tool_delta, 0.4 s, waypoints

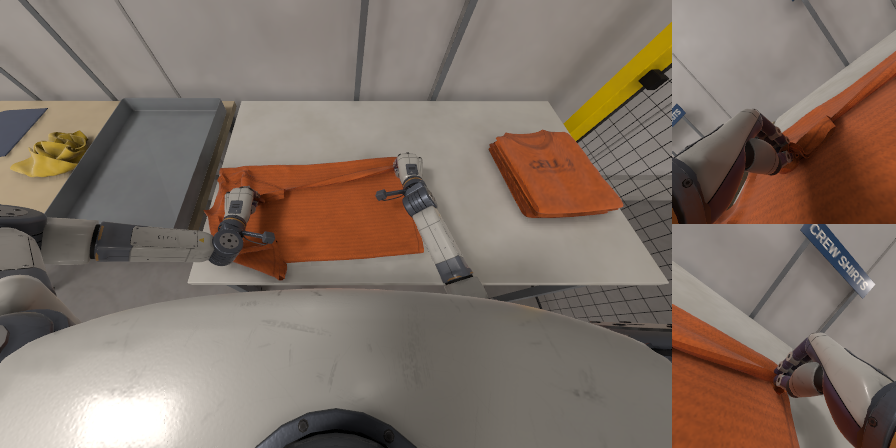R 213 607 532, 0 78 62, 0 -62 78, 0, tips 16 40 125, 21 52 126, 4 49 126, -13 47 122, -28 49 110. L -257 603 398, 0 79 61, 0 61 -79, 0, tips 14 -40 124, 21 -53 126, 3 -51 126, -12 -47 122, -28 -49 109. Base. Head 0 63. Camera 1457, 0 89 45, 100 0 0

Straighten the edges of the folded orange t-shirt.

R499500502533500500533t499481500i500521500m500522499r500520500l500523500 L500500501467500500537t501521500i500480498m502478499r499479500l501480500 B500500500 E500499
